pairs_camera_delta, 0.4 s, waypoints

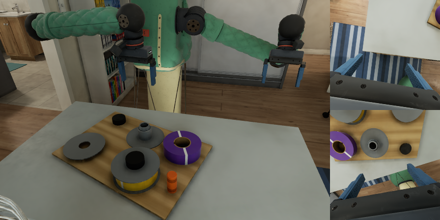R -98 -111 785, 4 83 56, -93 -17 32, 110. L 451 -109 844, -11 98 16, -94 -16 30, 110. Camera 534, -2 -85 -52

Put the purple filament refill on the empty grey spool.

R: position x=+32 y=+64 z=-35 rotation rx=+3.0 ry=+8.7 rz=+3.4 grip=-8 | L: position x=-56 y=+67 z=+10 rotation rx=-5.1 ry=+4.6 rz=+5.2 grip=-8
